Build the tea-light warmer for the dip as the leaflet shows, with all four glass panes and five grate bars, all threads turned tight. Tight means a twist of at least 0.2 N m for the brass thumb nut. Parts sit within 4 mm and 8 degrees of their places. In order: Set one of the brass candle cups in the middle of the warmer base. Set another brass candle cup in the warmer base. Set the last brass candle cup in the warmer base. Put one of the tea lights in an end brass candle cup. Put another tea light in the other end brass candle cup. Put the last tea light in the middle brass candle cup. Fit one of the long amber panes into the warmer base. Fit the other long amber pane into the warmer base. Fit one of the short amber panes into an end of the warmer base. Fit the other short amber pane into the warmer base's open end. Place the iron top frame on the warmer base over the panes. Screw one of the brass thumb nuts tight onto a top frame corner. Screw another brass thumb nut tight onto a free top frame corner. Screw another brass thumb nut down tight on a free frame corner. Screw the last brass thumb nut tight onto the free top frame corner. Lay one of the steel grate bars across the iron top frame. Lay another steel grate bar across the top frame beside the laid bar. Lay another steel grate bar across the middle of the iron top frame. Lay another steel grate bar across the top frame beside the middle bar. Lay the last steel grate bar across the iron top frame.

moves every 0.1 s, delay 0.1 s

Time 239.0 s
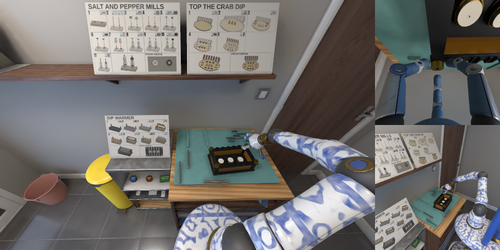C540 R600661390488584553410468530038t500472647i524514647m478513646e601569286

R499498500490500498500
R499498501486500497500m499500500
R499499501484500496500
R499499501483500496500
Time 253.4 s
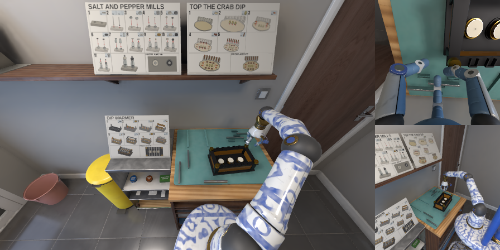C540 R609662391499600500408500540032t500472647i508513641m476514647e590579315

R484501500i515498504
R486500506i514501504
R490500510i509504503
R495500513i504506502
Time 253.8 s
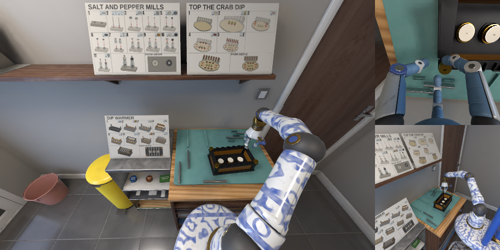C540 R603663391500600500408500539040t500472647i528503645m476514647e589577315

R501500514i499507501
R506500513i495505500
R510500510i489504499
R513501507i482503498
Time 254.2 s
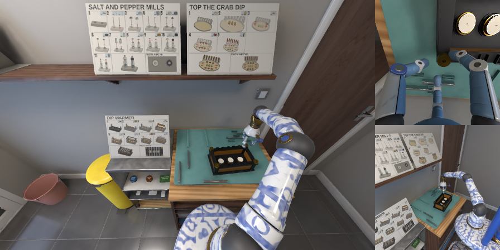C540 R603663395499600499408500539050t500472647i543510648m476514647e587581319

R515500503i475501497
R516501498i469497496
R514501493501501499500i463492494e508498491
R510501490i460486492e508494488
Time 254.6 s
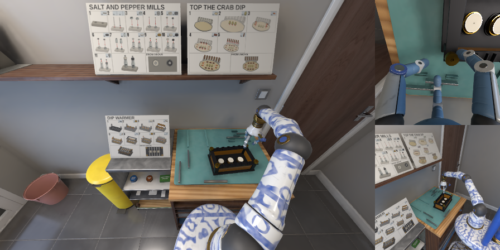C540 R608663396499600499408499539057t500472647i549523649m476514647e589583320

R505501489i459481489
R500500490i459478487
R496500493i461477485
R492499496i464478484
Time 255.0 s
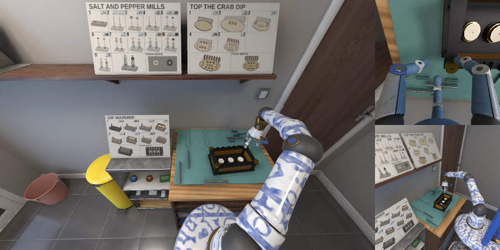C540 R607662390499600499408499539048t500472647i532525648m476514647e591579315

R486499499i468479484
R481498501i472482484
R486498502i477486485
Ri482492488
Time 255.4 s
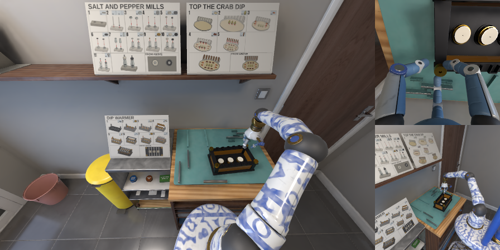C540 R601663389500600499408500539033t500472647i516508644m476514647e588575313

R500498503i487497492
Ri489499494
Rt500503500i495503500m502499500
Rt500509500i504507504m507496500
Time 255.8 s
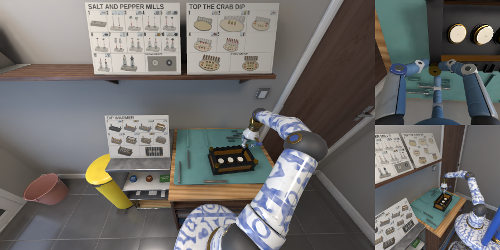C540 R599663389500600499408500540030t500472647i513504641m476514647e588575313

R501499502t500512500i505507505m510494500
Rt500511500i505506503m510494500
R500500500500501500500t500509495i489494496m511494494
R499500501500505500500t500520487i474485483m523487482
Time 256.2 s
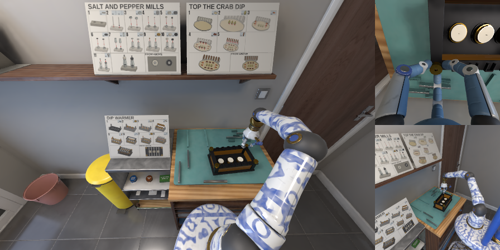C540 R599662389500600499408500540024t500479648i518510646m484509647e588575313

R498500501500509500500t500530478i464479469m534480468
R499499501500511500500i467481472m532481471
R500498501500512500500i468482473m531481473
R499498501500512500500i470480474m529480474
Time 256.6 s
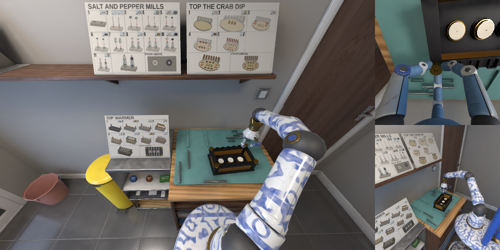C540 R599663389500600499413501550017t500480645i512509643m487509644e587575314

R499498501500512500500t500529481
R499498500501512500500
R499498500501512500500i469481473m527478475
R499498500500512500500
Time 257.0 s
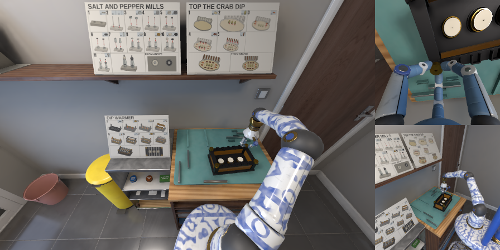C540 R599663389500600499423501564017t500480645i513507644m489510644e586574314

R499498500500513500500m525477475
R499498500500513500500
R499498500500511500500
R499498500500508500500
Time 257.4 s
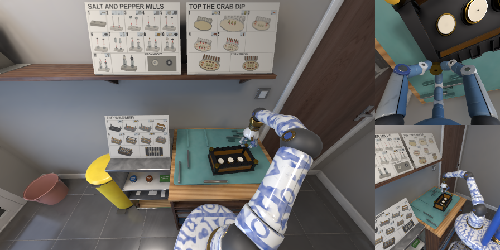C540 R599663390500600499435501576017t500480645i514506644m489510644e585573315

Rt500530482i468483473m524476476
hold
Rm523475475
hold
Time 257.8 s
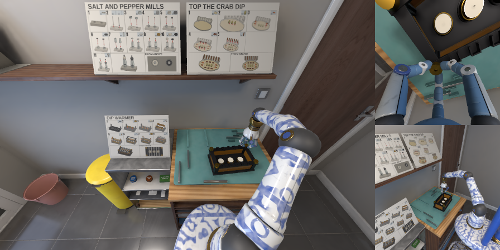C540 R599663390500600499440501580017t500479645i514506643m489510644e584573315

R500498500501506500500
R500498500501511500500e502499498
R500498500500514500500
R500498500500514501500t500530481i468484473m523474475
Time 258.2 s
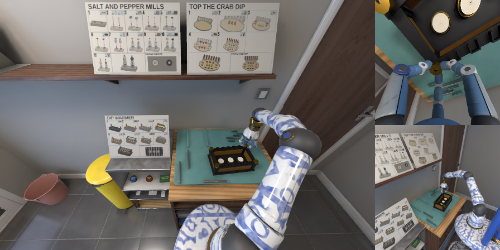C540 R600663390500600499448501585017t500479645i514506643m489510644e584573315

R500498500500514500500
R500498500501513500500m522473475
R500498500501509500500
hold
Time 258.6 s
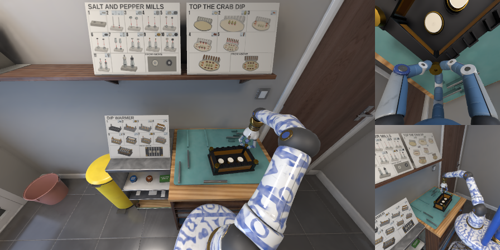C540 R600663390500600499464501593017t500479645i514505643m489510643e584573316

Ri467486474m521472475
hold
hold
Rm520471475
R499497500
R499496500
Ri467487474m520470475
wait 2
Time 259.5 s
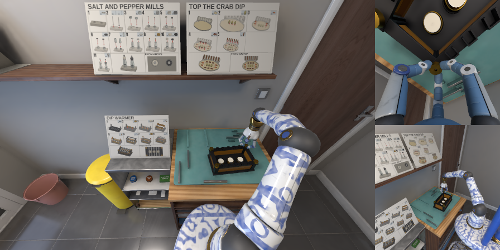C540 R600663390500600499465501594017t500479645i514505643m489509644e583573315

Rt500517492i482493489m514486489
Rt500501500i500499500m501500500
Rt500499500i501500500m499500500
Rt500499500i501501500m498500500
Rt500499499i501501499m498500499
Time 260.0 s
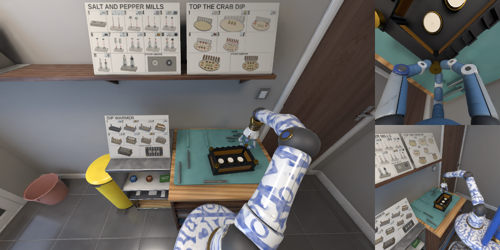C540 R600662390500600500465500594022t500476646i516506644m487510645e583573315

R500500499
Rt500500499
hold
R500495500500501500500
R500486501500502500500
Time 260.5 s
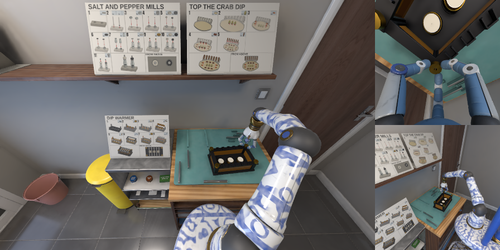C540 R600662390500600500466500594024t500475645i517507643m486511644e583572315

R499483502500507500500
R499488504500513500500t500500501i503503502m496502502
R499493507501517500500i504505502m494502502
R498497507501519500500t500499501i505505502m493502502
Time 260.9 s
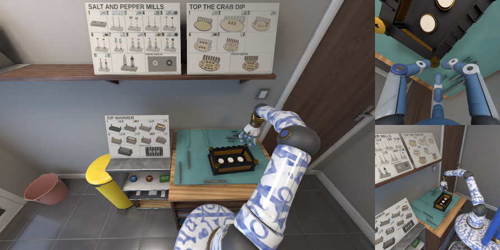C540 R599657391500600500479500598026t500475646i518508644m484511644e582571315

R498499507501520500500i503504502
R498500507501519500500i502502501m497501501
R498501507501519500500
R499501507501519500500
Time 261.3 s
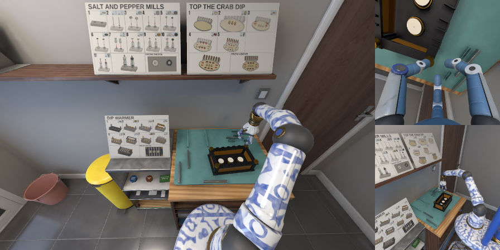C540 R599656394500600501508499600034t500474646i522512646m479513646e579571317

R498501507501519501500
R498502506501519501500
R498502507501519500500
R499502507501518500500
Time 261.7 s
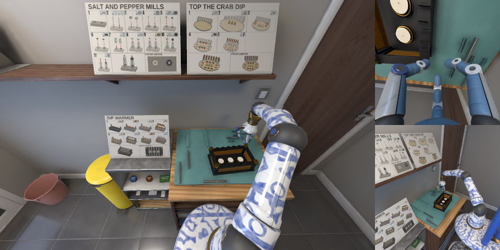C540 R598657397500600503535498594034t500474646i522513646m478513646e577572320

R498502507501518501500
R498502506501519501500
R498503506501519501500
R498503506501519501500
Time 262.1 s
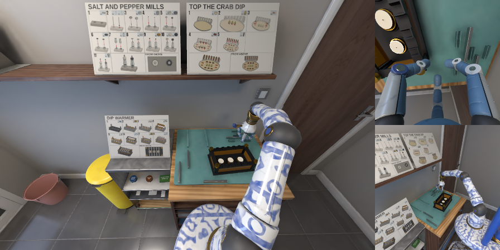C540 R597658400500600504559497580034t500474646i522513646m478513646e575574322

R499503507501519501500e499505504
R499503507501519500500e499504504
R498503507501519501500
R498503507501519501500
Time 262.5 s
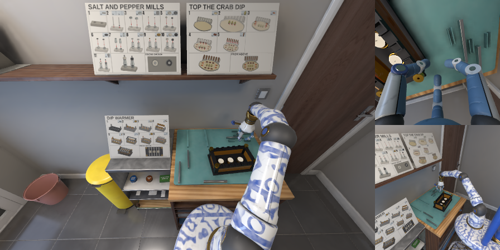C540 R596660404500600505582497558034t500474646i522513646m478513646e574576325

R498503507501519501500
R498503507501519501500
R498503507502518501500
R499503506502518501500
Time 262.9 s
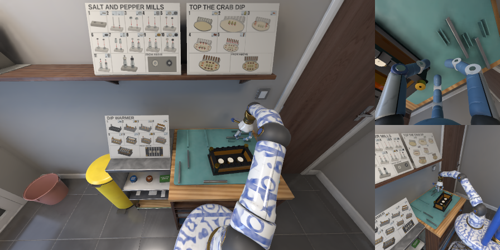C540 R596661406500600507593498536034t500474646i522513646m478513646e573578327

R499503506501519501500
R498503507501519502500
R498503507501519502500
R498503506501518501500
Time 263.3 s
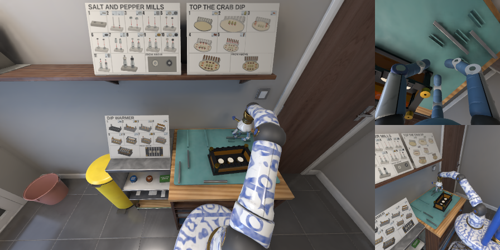C540 R595663409500600508600500505034t500474646i522513646m478513646e571580329

R498503507501519501500
R498503507501519502500
R498503507501519502500
R498503507501519502500
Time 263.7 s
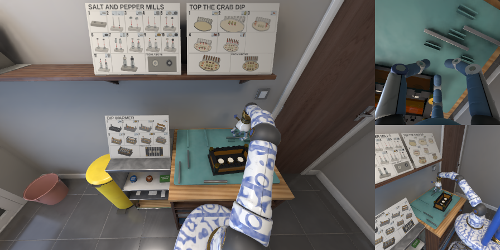C540 R594664412500600509598502481034t500474646i522513646m478513646e569582331

R498504506501518502500
R499503506501518502500
R499503507501519502500
R498503507502519502500
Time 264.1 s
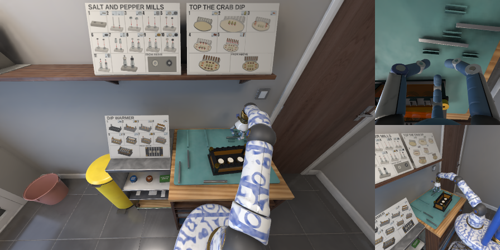C540 R594665415500599511587506452034t500474646i522513646m478513646e567586334

R498504507502519502500
R498503507501519502500
R498504507501519502500
R498504507501518502500
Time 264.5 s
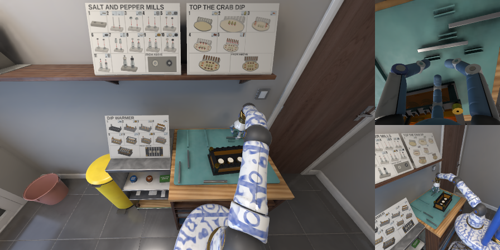C540 R593667418500599512573509432034t500474646i522513646m478513646e566587335

R499504506501518502500
R498505507501519503500
R498505507501519503500
R499505507501519502500
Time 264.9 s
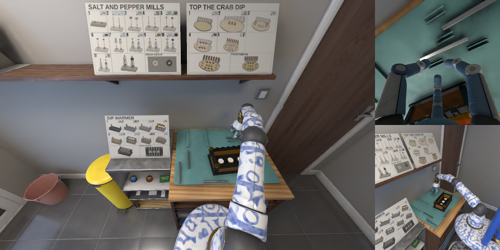C540 R592669421500599514551512415034t500474646i522513646m478513646e565591337

R499505507501519502500
R498506507501518503500
R498507507502518503500
R498509506502518503500
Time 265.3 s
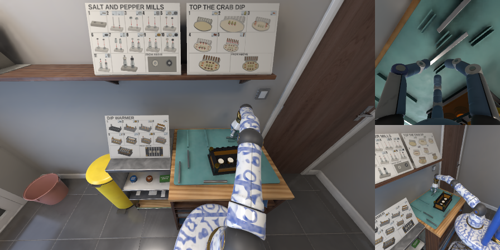C540 R591672424500599515522515404034t500474646i522513646m478513646e563597339

R498510506501517502500
R499514505500513502500
R499513503500508501500
R500507501
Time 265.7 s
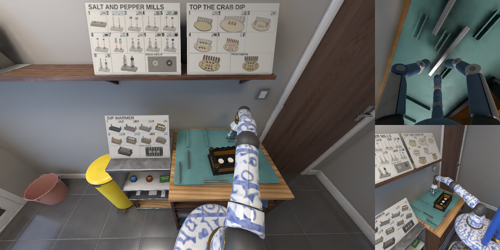C540 R591677426500599516503516401034t500474646i522513646m478513646e563601341

hold
R500500500501500500500
hold
hold
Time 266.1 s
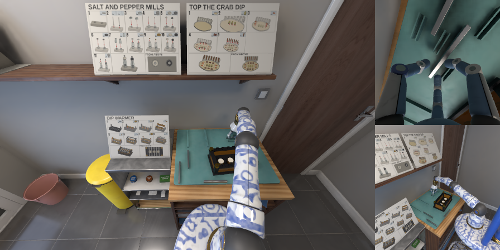C540 R591678426501599517501517401034t500474646i522513646m478513646e563602341

R500499500
hold
hold
R500501500
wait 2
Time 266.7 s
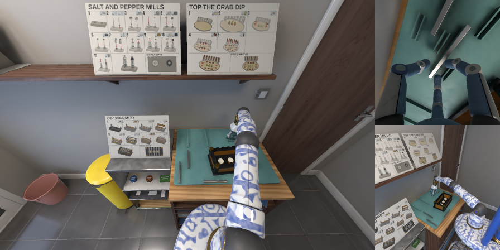C540 R591678426501599517502517401034t500474646i522513646m478513646e563601341

hold
R501504498499502500500t500501500i499500500m500499500
R502508497499504500500t500507498i492495497m508495497
R501510498t500502500i499499500m501499500
R500509499500501500500t500505499i494496498m506496498
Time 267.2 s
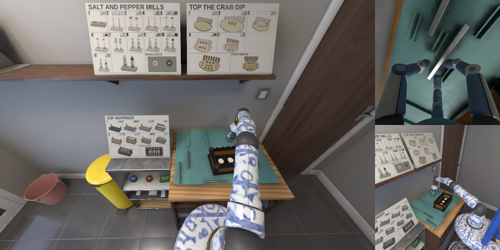C540 R591680426501599516499516401031t500476646i520512646m479512646e563602341

R500506500t500511495i486492493m514492493
Rt500499501i502501501m498501501
Rm495503503
Rt500493503i511506505m490506505
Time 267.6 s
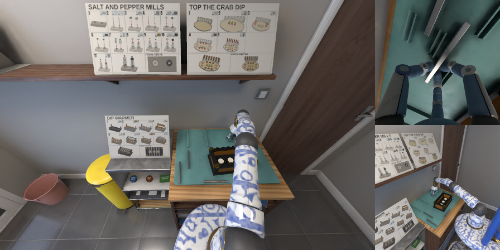C540 R592682426501599516498516401012t500483644i511507642m489507642e563603341

Rt500500501i502501502m498501502
Rt500505500i497498500m503498500
Ri495497500m505497500
Rt500505500i496497500m505497500
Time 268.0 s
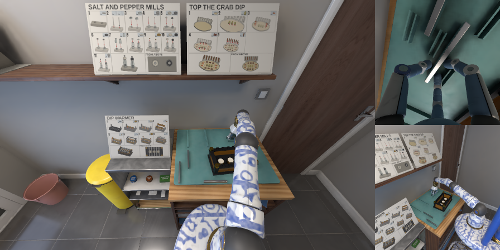C540 R592682426501599516498516401026t500479647i519511647m482511647e563603341

Rt500505500i496498500m504497500
Rt500505500i495497500m505497500
Rt500500499m505497500
Ri495497500m500500499
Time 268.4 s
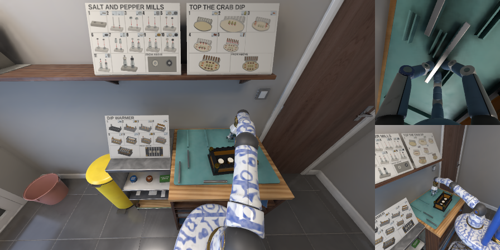C540 R592682426501599516498516401015t500484647i514508647m486508647e563603341

Rt500499499i495496499m499500499
R500500500i495496499
Ri494496499
Ri495496499
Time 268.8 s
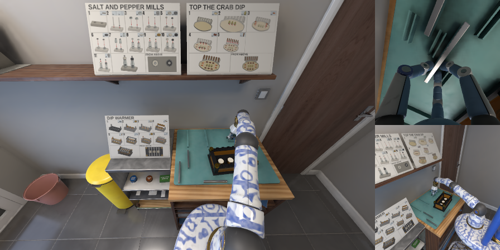C540 R592682426501599516498516401013t500483647i510507647m487508646e563603341

Ri494495499
Rt500511495i486490490m513492493
Rt500522488i474483477m526485481
Rt500530480i468479465m533481470
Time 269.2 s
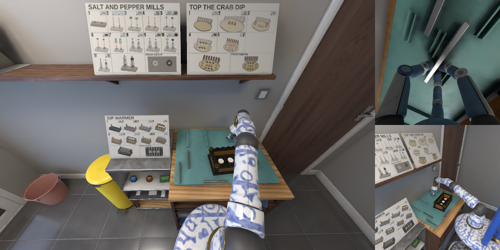C540 R592682426501599516498516401009t500483647i505505647m489507646e563603341

Rt500529481i470480468m530483473
hold
R500497499i471479468
R500489499
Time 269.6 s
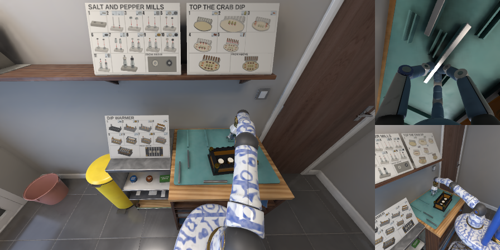C540 R592682426501599516498516401003t500485645i502505645m492505643e563603341

R500479498500499500500
R500469493500494499500
R501464487499489498500
R501466481499485498500e503461485
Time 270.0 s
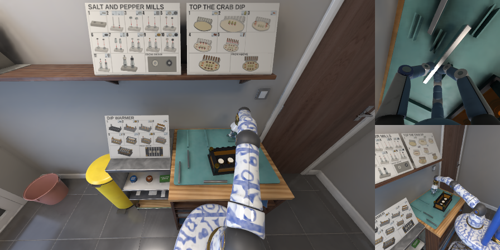C540 R591675424501599516502516401003t500485645i502505645m492505643e562597340

R501471478498483497500e504463483
R501476477498481497500e503467483
R501480477498481497500
R501483476498481498500
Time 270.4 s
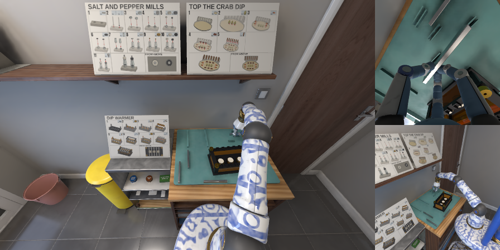C540 R592662416501599514526514404003t500486645i502505645m492505643e563581333

R501484476498480498500
R501485477498480498500
R502487477498481498500
R501488476498481498500
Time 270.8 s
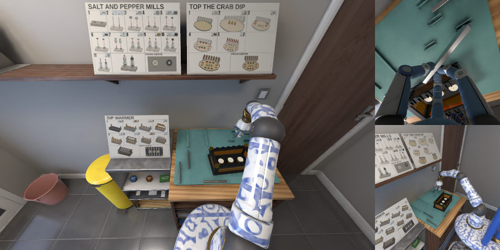C540 R592656406501599513553510416003t500486645i502505645m492505643e564570325

R501488476498481498500
R501488477498481498500
R501489477498481498500
R501489477498481498500
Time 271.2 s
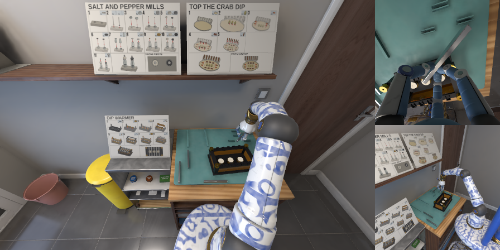C540 R592651396501599510574507433003t500486645i502505645m492505643e565562318

R501489477498481499500
R502491477498481499500
R501492476498480499500
R501492476499481499500
